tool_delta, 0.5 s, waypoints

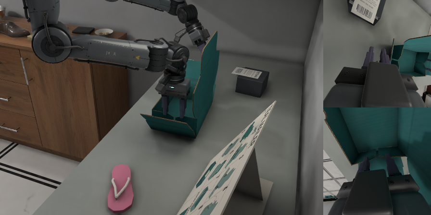R 45 582 924, 1 100 0, 94 -1 -34, 49. L 203 536 1289, 44 79 -44, -33 -31 -89, 22. Base. Camera 670, 0 52 85, 100 0 0

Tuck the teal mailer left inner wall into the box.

R498493508501499500501 L476513533481494488546 B500500500
